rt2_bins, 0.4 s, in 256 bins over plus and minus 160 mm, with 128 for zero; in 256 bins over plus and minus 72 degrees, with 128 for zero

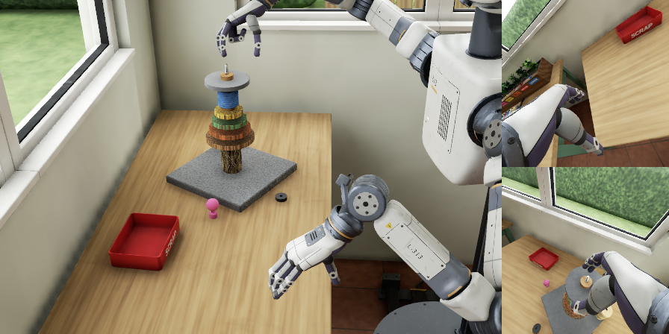R 555 -339 390, 7 42 -91, 99 -10 3, 71, tips 15 4 124, 24 90 125, 7 90 125, -10 40 66, -22 39 59. L 492 320 161, 0 0 -100, -100 0 0, 96, tips 15 12 123, 21 -106 124, 4 -106 125, -13 -107 122, -28 -104 102. Base. Camera 658 1204 958, -7 -86 -51, -99 10 -3

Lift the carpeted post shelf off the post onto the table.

0 152 117 122 132 130 118 65 128 128 128 128 128 128 128 128 128 128 128 128 128 128 128 128 128 128 128 128 128 0 128 128 128 128 128 128 128 128 128 128 128 128 128 128 128 128 128 128
